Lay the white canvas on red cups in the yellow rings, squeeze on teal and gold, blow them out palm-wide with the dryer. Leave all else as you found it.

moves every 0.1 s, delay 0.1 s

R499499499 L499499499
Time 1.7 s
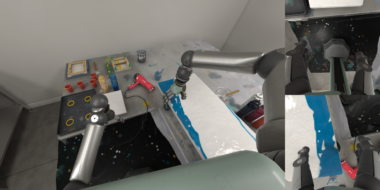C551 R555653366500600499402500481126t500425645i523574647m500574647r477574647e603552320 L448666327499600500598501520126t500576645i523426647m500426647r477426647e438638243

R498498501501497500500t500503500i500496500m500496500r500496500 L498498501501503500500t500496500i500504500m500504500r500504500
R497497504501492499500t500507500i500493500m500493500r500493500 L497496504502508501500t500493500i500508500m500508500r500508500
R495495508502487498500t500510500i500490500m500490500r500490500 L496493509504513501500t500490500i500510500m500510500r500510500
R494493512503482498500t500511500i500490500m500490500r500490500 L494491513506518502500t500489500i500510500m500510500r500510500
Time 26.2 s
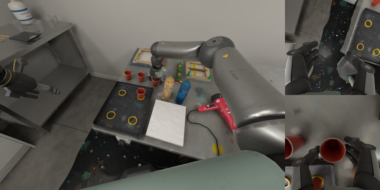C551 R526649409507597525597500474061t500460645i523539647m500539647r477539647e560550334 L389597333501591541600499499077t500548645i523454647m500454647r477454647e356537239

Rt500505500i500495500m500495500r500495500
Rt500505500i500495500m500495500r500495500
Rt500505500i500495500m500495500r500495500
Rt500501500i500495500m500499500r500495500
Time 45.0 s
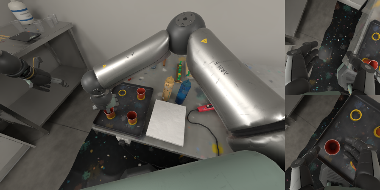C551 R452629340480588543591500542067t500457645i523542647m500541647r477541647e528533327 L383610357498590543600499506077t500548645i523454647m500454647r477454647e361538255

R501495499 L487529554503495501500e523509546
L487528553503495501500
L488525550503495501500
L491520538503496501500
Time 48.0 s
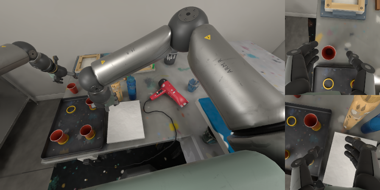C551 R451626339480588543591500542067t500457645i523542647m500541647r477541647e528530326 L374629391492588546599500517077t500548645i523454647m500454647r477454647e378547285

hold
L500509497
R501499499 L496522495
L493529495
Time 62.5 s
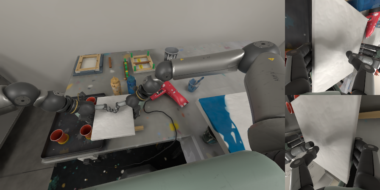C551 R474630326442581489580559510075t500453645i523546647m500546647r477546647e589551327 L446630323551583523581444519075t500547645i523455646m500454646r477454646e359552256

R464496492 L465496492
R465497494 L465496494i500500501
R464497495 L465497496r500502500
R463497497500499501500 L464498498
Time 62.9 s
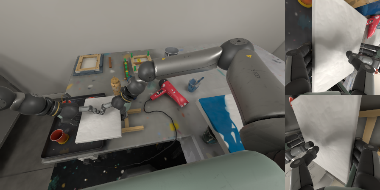C551 R458629323443581488580558511075t500453645i523546647m500546647r477546647e574551332 L430629320551582524581444519075t500547645i523454646m500454646r477454647e355552242

R463497499 L464498500500499500500
R464498501 L464498502
R464499503500500500500 L465498503
R465499506 L466499505e500496498
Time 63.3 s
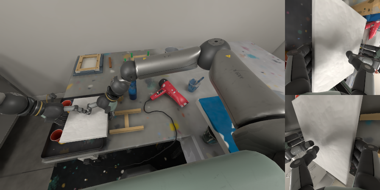C551 R442628323442581487580559511075t500453645i523546647m500546647r477546647e558551334 L414628320552582525580444520075t500547645i523454647m500454646r477455647e354552233

R465499507i500498500 L465499507500499501500r500501499
R465499509 L465499509
R467500509500499500500 L467500509
R469499509 L470500509
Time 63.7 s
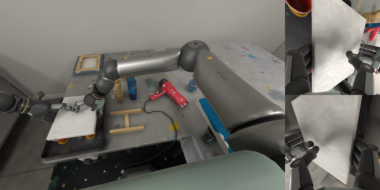C551 R426629327443581487580559512075t500453645i523546647m500546647r477546647e543552333 L398629324551582525580444521075t500547645i523454647m500454646r477455646e354552232

R476500507 L475500507
R487499504501500501500 L486499504
Lr500501501
hold
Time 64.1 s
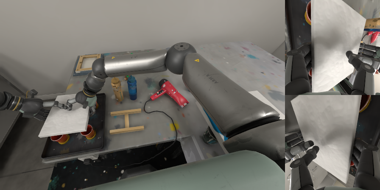C551 R417629330443581487580559513075t500453645i523546647m500546647r477546647e532553330 L390629326551582525580444521075t500547645i523454647m500454646r477455646e355552235

L502498500500499500500
R500499499 L501499500r500501500
hold
hold
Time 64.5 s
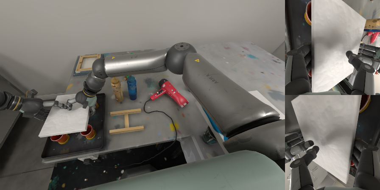C551 R417629330442581487580559513075t500453645i523546647m500546647r477546647e532553330 L389629327551582525580444521075t500547645i523454647m500454646r477454647e355552235

hold
hold
R502506499502500499500i500498500 L503506499502500500500m500501500
R503513499504500499500 L504514499504500500500
R503515499504500499500 L503517499504500499500i500500499
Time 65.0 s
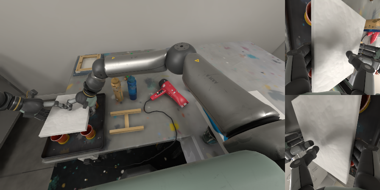C551 R417630330443581488580558513075t500453645i523546647m500546647r477546647e531553330 L390630327551582526580444521075t500547645i523454647m500454646r477454647e354552234

R503513500503500499500 L503515500503500499500
R502510500 L502511500502500500500
R501507499501500500500 L502507500
R501506499 L502505499
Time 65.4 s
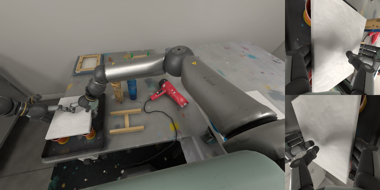C551 R418636331444582491581557516075t500453645i523545647m500546647r477546647e531555330 L390637327552580529579442518075t500547645i523454646m500454646r477454647e355554233

R502506499 L501505499i500500501
R505504500 L497504498
R509502501 L494502498
R512500501 L491500498i500501500
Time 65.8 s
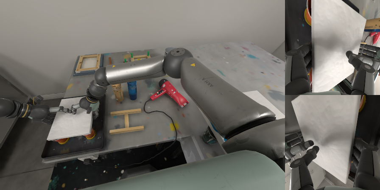C551 R418639331444582492581557516075t500453645i523545647m500545647r477546647e531557330 L390640327552580530579442518075t500547645i523454646m500454646r477454647e355555234

R513499501 L489499497r500499500
R513497502i500501500 L488498496
R512496502 L489497497
R508497500 L494497498
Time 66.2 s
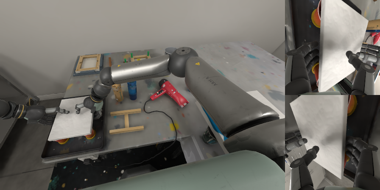C551 R424639332444582492581557516074t500453645i523544647m500545647r477546647e536557331 L385640326552580530579442518075t500547645i523455647m500455646r477455647e354555233

hold
hold
hold
hold
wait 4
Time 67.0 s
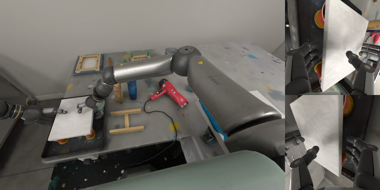C551 R425639332444582492581557516074t500453645i523545647m500545647r477546647e537556332 L383640326552580530579442518075t500547645i523455647m500455646r477454647e354555233

R502498500 L502498500
hold
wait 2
R505488500 L497487498
R510475501t500498500i500502500m500502500r500502500 L493475498t500501500i500499500m500499500
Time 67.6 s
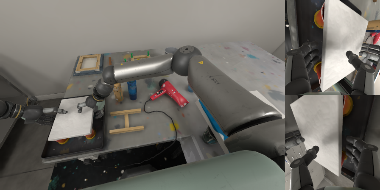C551 R426638332444582492581557516074t500453645i523545647m500545647r477546647e538556332 L383639326552580530579442518075t500547645i523455647m500455646r477454647e354555233

R513462501502500500500t500496500i500504500m500504500r500503500e512473502 L492462499501500501500
R517459499505500500500 L492457500501499504500
R531472498513501500500r500502500 L483462504503499512500
R548492498521501499500 L474473507504499519500
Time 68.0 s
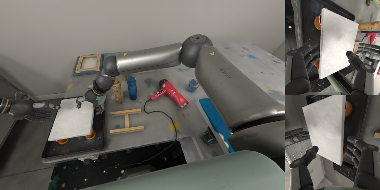C551 R431625333444583495581556518080t500451645i523548647m500548647r477548647e544546333 L379626326550581531581444518076t500547645i523454647m500454646r477454647e354552229

R559502499526502499500 L468479512504498525500
R563506501529503499500 L464482513504497528500
R564508509530503497500e531492497 L466485512503498526500
R560508518530503495500e523496497 L471488509502499522500e501492510
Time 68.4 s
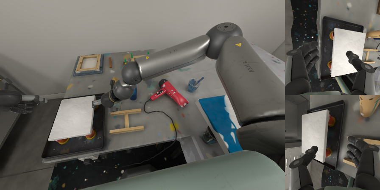C551 R454624333445579527582545534082t500450645i523549647m500549647r477548647e561540333 L365616331518591537595473518076t500548645i523454647m500454646r477454647e354549230

R553508530531504494500e518502498 L478490508502499517500
R547508538529505493500 L485492506502499512500
R540508538525505493500 L493497502500499507500
R534507535522505494500
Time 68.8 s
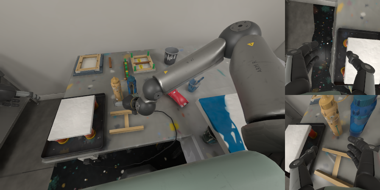C551 R478627346454564562587520545082t500450645i523549647m500549647r477548647e570539332 L354611334494591540598498519076t500548645i523454647m500454646r477454647e354546233

R527506527517504495500
R519503518512503497500
R510501510507501498500
hold
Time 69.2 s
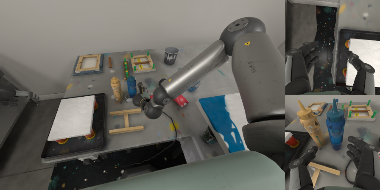C551 R489629358462548579590501543082t500450645i523549647m500549647r477548647e568535332 L353611334492591540598500519076t500548645i523454647m500454646r477454647e354546233

hold
hold
hold
R501499499
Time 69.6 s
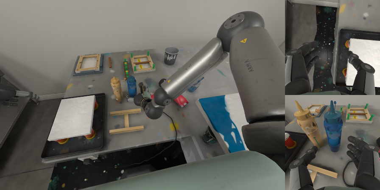C551 R490629360462547580590500543082t500450645i523549647m500549647r477548647e566534331 L353611334492591540598500519076t500548645i523454647m500454646r477454647e354546233

hold
hold
hold
R499504508t500501500m500499500e496502501
R496508518e493505502
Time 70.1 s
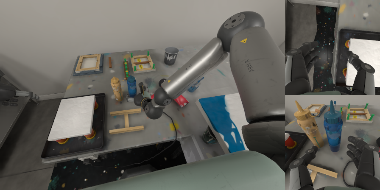C551 R490629360462547580590500543082t500450645i523549647m500549647r477548647e567534332 L353611334492591540598500519076t500548645i523454647m500454646r477454647e354546233

R495510521e497509502
R494511520e500516503
R493511519e503519503
R493509518t500501500i500498500m500498500r500499500e504518502
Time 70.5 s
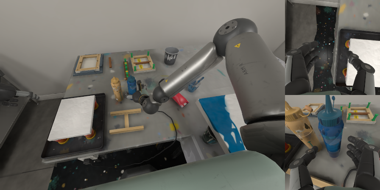C551 R487634369462547580590500543080t500450645i523549647m500548647r477548647e566538332 L353612334492591540598500519076t500548645i523454647m500454646r477454647e355546233

R494508515t500504500i500495500m500495500r500495500e504521502
R495506512e507518501
R499503506t500504500i500495500m500495500r500495500
R501501501t500503500r500497500
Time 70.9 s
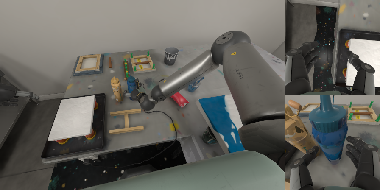C551 R484638376462547580590500543074t500453645i523545647m500544647r477544647e568545333 L353611334492591540598500519076t500548645i523454647m500454646r477454647e354545233

hold
Rt500502500i500497500m500497500r500497500
Rt500504500i500495500m500495500r500495500
Rt500505500i500495500m500495500
Rt500505500i500495500m500495500r500495500
